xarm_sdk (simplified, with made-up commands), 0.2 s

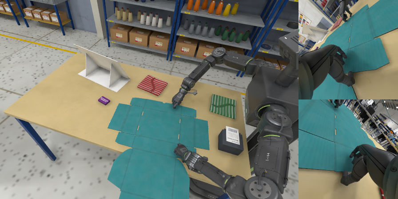R 496 -65 4, 4 7 -100, 37 93 8, 29, tips 11 11 91, 13 68 91, 5 37 63, -8 34 56, -18 33 50. L 378 293 3, 6 -8 -100, -63 77 -10, 28, tips 9 -11 91, 13 -68 91, 5 -36 63, -8 -34 56, -18 -33 50. Base. Camera 448 786 906, 21 -66 -72, -93 -37 7
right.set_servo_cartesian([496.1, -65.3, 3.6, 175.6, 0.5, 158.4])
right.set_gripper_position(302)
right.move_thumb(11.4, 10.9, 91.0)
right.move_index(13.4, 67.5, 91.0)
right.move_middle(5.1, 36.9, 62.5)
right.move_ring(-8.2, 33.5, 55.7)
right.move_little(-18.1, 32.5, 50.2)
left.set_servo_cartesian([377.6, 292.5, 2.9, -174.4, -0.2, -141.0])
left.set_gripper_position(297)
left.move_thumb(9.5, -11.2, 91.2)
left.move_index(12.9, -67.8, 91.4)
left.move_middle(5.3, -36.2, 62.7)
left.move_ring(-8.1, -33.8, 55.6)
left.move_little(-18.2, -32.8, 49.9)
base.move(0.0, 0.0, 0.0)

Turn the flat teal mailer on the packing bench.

right.set_servo_cartesian([466.6, -38.4, 5.0, 175.4, 0.0, 153.4])
right.set_gripper_position(140)
right.move_thumb(21.4, 13.9, 87.0)
right.move_index(13.4, 67.7, 91.1)
right.move_middle(5.2, 36.9, 62.6)
right.move_ring(-8.2, 33.5, 55.8)
right.move_little(-17.9, 32.5, 50.3)
left.set_servo_cartesian([403.3, 324.2, 4.0, -173.9, -0.1, -140.8])
left.set_gripper_position(135)
left.move_thumb(13.5, -17.2, 86.2)
left.move_index(13.3, -67.8, 91.7)
left.move_middle(5.3, -36.2, 62.8)
left.move_ring(-8.2, -33.8, 55.7)
left.move_little(-17.8, -32.7, 50.7)
